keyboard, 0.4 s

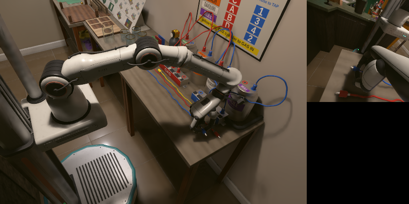R 263 822 586, 9 97 -24, -96 2 -29, 2, tips 25 49 154, 26 82 156, 9 64 89, -15 61 79, -32 60 71. Base. Camera 866, 2 72 69, 100 -2 0

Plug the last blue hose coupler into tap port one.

> a25 r48 w16 i22 e10 l2 x2 thumb 0 6 -3 index 1 -6 -3 ring 0 1 0 little 0 0 1
